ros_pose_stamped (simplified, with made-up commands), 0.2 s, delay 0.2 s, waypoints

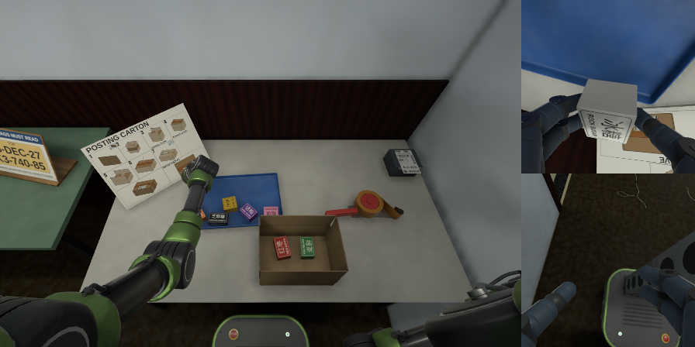R -36 -286 115, -59 2 -81, -19 97 15, 67, tips 0 -43 145, 12 41 146, -12 41 147. L 695 247 88, 52 -4 -86, -17 97 -15, 44, tips 0 31 145, 12 -30 146, -12 -30 146. Base. Head 0 55. Camera 105 -1 959, 57 0 -82, 0 -100 0
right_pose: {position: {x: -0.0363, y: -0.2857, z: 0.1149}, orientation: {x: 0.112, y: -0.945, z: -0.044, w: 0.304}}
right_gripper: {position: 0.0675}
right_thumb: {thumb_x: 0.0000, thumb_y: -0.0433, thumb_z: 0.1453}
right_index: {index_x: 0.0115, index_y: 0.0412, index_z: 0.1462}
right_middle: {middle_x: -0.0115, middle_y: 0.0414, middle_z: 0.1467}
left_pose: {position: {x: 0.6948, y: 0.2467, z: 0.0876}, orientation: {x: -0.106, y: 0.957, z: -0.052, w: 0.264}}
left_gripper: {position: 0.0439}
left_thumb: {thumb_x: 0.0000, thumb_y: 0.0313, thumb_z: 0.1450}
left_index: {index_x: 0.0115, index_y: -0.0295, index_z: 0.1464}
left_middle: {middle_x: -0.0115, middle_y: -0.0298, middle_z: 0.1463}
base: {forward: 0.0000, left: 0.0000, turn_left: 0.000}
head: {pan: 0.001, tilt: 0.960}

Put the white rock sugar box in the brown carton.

right_pose: {position: {x: -0.0357, y: -0.2857, z: 0.1149}, orientation: {x: 0.112, y: -0.945, z: -0.044, w: 0.305}}
right_gripper: {position: 0.0684}
right_thumb: {thumb_x: 0.0000, thumb_y: -0.0443, thumb_z: 0.1452}
right_index: {index_x: 0.0115, index_y: 0.0415, index_z: 0.1462}
right_middle: {middle_x: -0.0115, middle_y: 0.0417, middle_z: 0.1467}
left_pose: {position: {x: 0.6924, y: 0.2063, z: 0.1159}, orientation: {x: -0.333, y: 0.896, z: -0.108, w: 0.272}}
left_gripper: {position: 0.0292}
left_thumb: {thumb_x: 0.0000, thumb_y: 0.0225, thumb_z: 0.1429}
left_index: {index_x: 0.0115, index_y: -0.0217, index_z: 0.1446}
left_middle: {middle_x: -0.0115, middle_y: -0.0223, middle_z: 0.1448}
base: {forward: -0.0006, left: -0.0003, turn_left: 0.000}
head: {pan: 0.003, tilt: 0.960}
